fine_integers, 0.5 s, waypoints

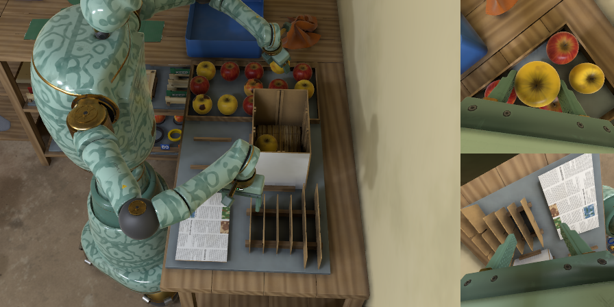R 449 -318 203, -1 1 -100, -99 17 1, 78. L 560 341 116, 23 35 -91, 65 -75 -13, 70. Base. Camera 483 -1120 1454, -5 61 -79, 100 5 -2
44900,-31755,20329,20268,-24002,-154,7808,56005,34099,11554,-26718,-9583,-4963,6970,0,0,0

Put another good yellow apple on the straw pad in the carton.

44904,-31797,20306,20270,-24006,-158,7808,57477,18764,22912,-29345,-2969,-5336,6710,0,-1,0
